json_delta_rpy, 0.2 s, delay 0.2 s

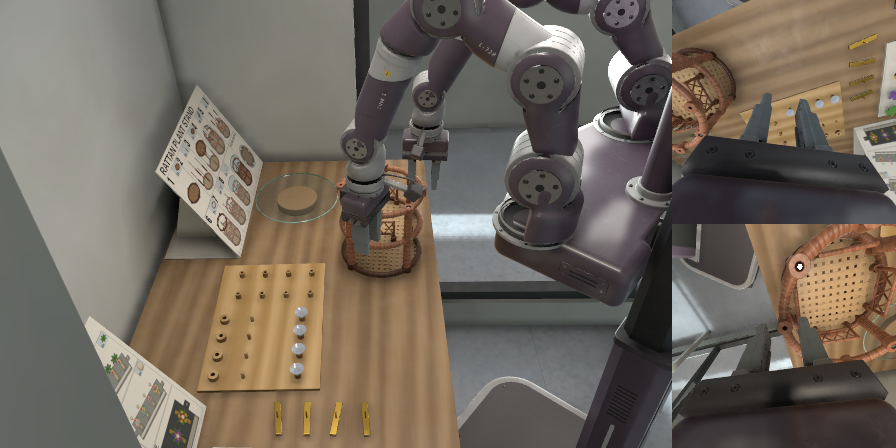R 392 26 212, 1 1 -100, 82 57 1, 38. L 328 294 255, -1 0 -100, -20 98 0, 33. Base. Camera -238 949 1010, 54 -55 -63, -74 -67 -5

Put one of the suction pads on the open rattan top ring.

{"right": {"position": {"x": -16.5, "y": -50.0, "z": 19.0}, "rotation": {"roll": -0.2, "pitch": 0.1, "yaw": 5.6}, "grip": 0.37}, "left": {"position": {"x": 31.0, "y": 18.8, "z": -46.5}, "rotation": {"roll": -0.1, "pitch": 0.0, "yaw": -7.5}, "grip": 0.39}}
